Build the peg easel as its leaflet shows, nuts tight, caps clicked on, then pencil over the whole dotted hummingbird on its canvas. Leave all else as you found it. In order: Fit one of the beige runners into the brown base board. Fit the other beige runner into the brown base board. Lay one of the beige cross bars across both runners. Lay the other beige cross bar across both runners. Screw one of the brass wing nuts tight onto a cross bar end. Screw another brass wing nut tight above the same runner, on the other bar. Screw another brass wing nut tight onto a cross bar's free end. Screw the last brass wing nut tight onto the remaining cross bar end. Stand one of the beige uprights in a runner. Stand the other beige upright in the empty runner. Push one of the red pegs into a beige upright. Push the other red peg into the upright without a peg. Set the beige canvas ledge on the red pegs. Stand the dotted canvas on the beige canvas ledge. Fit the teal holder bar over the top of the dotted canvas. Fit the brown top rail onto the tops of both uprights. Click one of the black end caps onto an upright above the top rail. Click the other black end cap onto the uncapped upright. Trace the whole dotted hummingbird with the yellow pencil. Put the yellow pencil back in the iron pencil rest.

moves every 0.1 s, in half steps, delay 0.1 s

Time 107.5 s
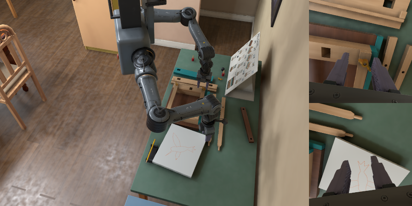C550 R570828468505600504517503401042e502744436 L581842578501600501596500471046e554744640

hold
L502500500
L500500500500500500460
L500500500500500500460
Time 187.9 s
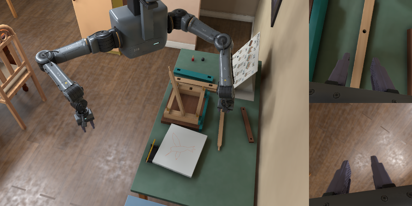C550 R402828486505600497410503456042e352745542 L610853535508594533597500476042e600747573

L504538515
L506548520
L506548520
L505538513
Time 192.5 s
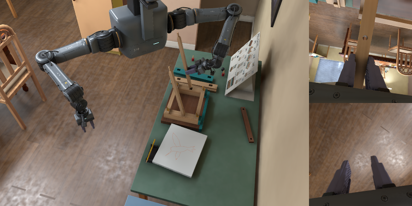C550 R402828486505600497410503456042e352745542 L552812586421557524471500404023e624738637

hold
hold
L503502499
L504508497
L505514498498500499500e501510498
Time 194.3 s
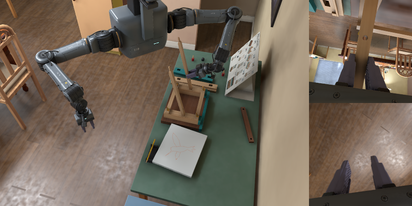C550 R402828487505600497410503456042e352745542 L554820585422557524471500404023e625741634

L505520498
L505520498
L506522496
L506522496
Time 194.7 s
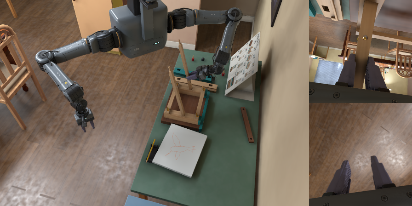C550 R402828486505600497410503456042e352745542 L555824585422557524471500404023e625743632

L505520498
L505524498
L505526498
L505530498
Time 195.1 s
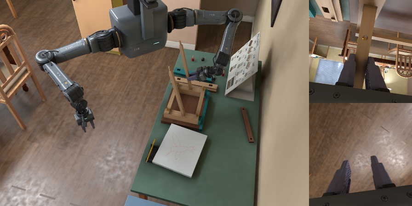C550 R402828487505600497410503456042e352745542 L555825585421556524471500404023e624743631

L505532498
hold
R498500499 L498500499500500500500
hold
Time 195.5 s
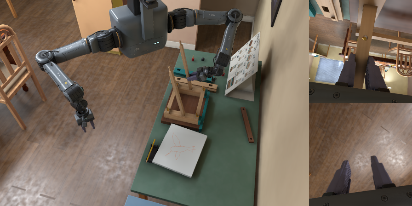C550 R402829487505600497410503456042e352745542 L555825585420555525470500404023e624743631

hold
hold
hold
R500500500
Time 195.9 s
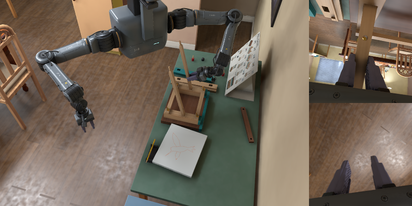C550 R402829487505600496410503456042e352745542 L555825585421555525470501404023e625743631

L500500500500500500517
hold
hold
hold
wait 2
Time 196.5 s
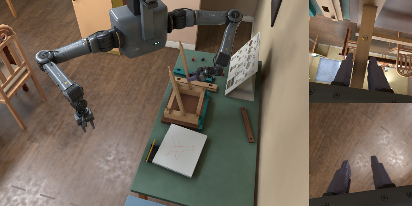C550 R402828487505600497410503456042e352745542 L555825585421555525470501404038e625743631

hold
hold
L508496497
L516490494
L527480490
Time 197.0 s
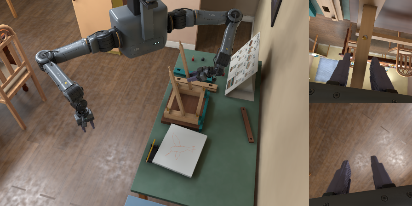C550 R402828487505600497410503456042e352745542 L556824584421555525470501404040e625743631

L536474488
L531478490
L520486494
hold
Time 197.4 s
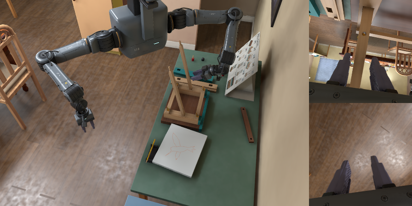C550 R402829486505600497410503456042e352745542 L563819582421555525471501404040e624741631

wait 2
L500500500
R500498500
R500490500e500488500 L500490500e500486500
R500474500e500472500 L500474500e500470500
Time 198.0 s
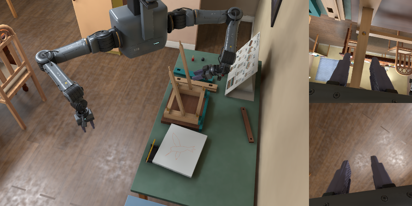C550 R402828487505600497410503456042e352745542 L564819582421555525470501404040e624740631

R500460500e500464500 L501460498e501462503
R500458500e500468500 L500458500e500466504
R500468500e500472500 L499466502e501472503
R500470500e500470500 L500470500e500470500
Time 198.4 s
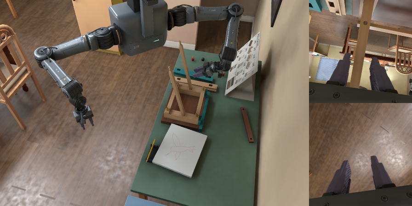C550 R402821487505600497410503456042e352738543 L564811582421555525470501404040e624733632

R501470498e500470500 L501472498e499470497
R500480500e501472498 L501480498e500474496
R500492500e501480498 L500492500e501482494
hold
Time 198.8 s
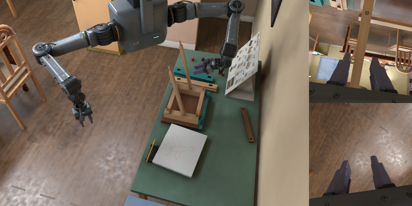C550 R402815486505600496410503456042e352732542 L564805582421555525470501404040e624727631

hold
hold
hold
B500499503
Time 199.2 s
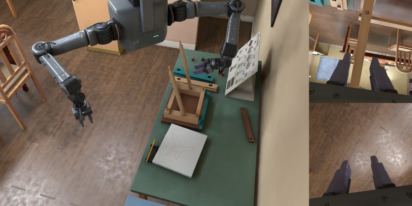C550 R402815487505600497410503456042e352731542 L564805582421555525470501404040e624726631

B502496514
B505492529
B508488544
B510485556
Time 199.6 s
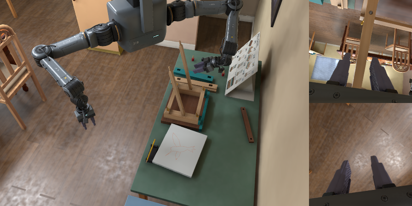C550 R408815480505600497413503450042e354731535 L564805585419555520476501403040e623726635

B511483564
B512483568
B512483568
B511484563
